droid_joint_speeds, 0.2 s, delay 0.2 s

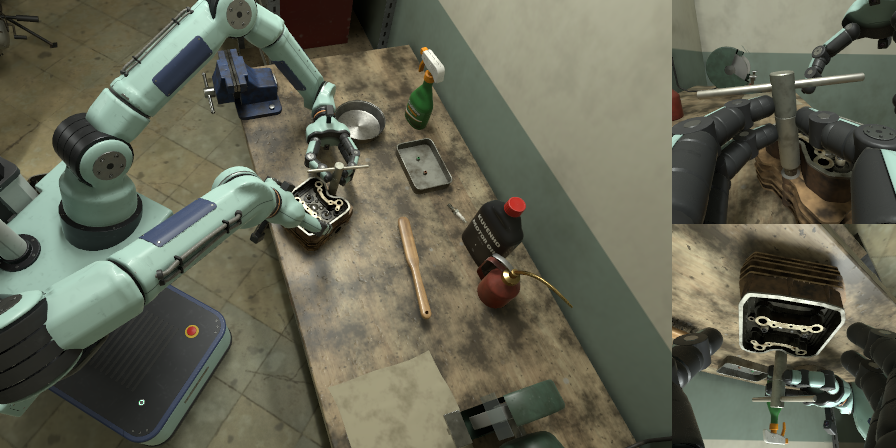R joints -24 60 42 89 -66 43 -93, 468 366 132, 10 55 -83, -98 18 0, 120, tips 0 -72 176, 15 70 178, -15 70 178. L joints 72 43 13 92 20 113 -91, 489 504 118, 59 -80 6, -81 -59 7, 15, tips 0 21 176, 15 -17 177, -15 -16 177. Torso joints 503. Camera 714 -98 988, -16 48 -86, 89 46 9

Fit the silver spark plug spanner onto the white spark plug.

[0.00, -0.01, 0.00, 0.01, 0.00, -0.01, 0.01, 0.21, 0.000, 0.000, 0.000, 0.000, 0.000, 0.000, 0.000, 0.000, 0.000, -0.02, -0.05, -0.02, 0.06, 0.02, -0.08, -0.02, 1.00, 0.000, 0.002, 0.007, 0.000, 0.007, -0.007, 0.000, 0.008, -0.003, 0.000]
